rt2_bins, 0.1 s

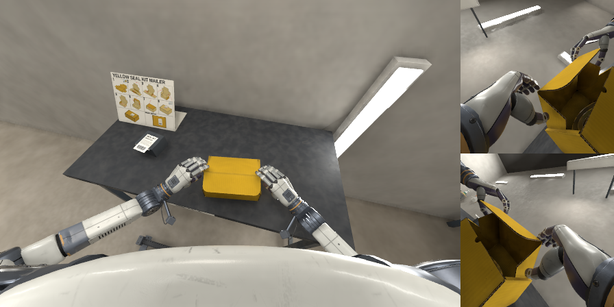R 410 -132 156, 75 49 -44, 23 44 87, 69, tips 15 5 125, 21 89 126, 4 89 125, -12 90 122, -28 91 108. L 437 117 172, 64 -61 -47, -17 48 -86, 59, tips 16 -10 125, 21 -83 126, 4 -84 126, -13 -85 121, -27 -87 109. Base. Head 0 54. Camera 122 0 726, 59 0 -81, 0 -100 0

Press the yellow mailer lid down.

0 128 128 128 128 128 128 6 128 128 128 128 128 128 128 128 128 128 129 128 128 128 128 140 124 130 133 137 120 98 128 128 128 128 128 128 128 128 128 128 128 128 128 128 128 128 128 128 128 128
